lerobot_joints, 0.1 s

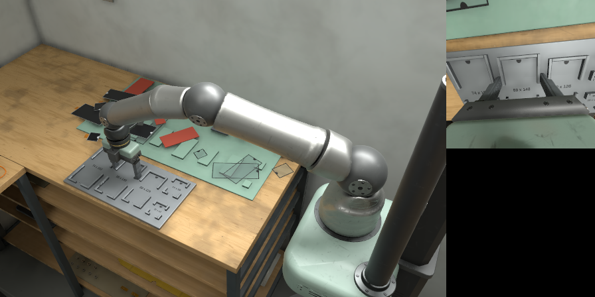R joints -16 66 -21 60 22 57 85, 715 68 22, 0 0 -100, -100 2 0, 81. Torso joints 590. Base. Camera -19 728 990, 36 -63 -69, -87 -49 -1
{"j1.pos": -15.7, "j2.pos": 66.3, "j3.pos": -20.7, "j4.pos": 59.9, "j5.pos": 22.5, "j6.pos": 57.3, "j7.pos": 85.4, "grip.pos": 73, "t1.pos": 589.8, "forward.pos": 0.0, "left.pos": 0.0, "turn_left.pos": 0.0}

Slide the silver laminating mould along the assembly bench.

{"j1.pos": -16.3, "j2.pos": 64.7, "j3.pos": -20.5, "j4.pos": 62.9, "j5.pos": 22.3, "j6.pos": 55.9, "j7.pos": 84.2, "grip.pos": 65, "t1.pos": 590.0, "forward.pos": 0.0, "left.pos": 0.1, "turn_left.pos": 0.0}
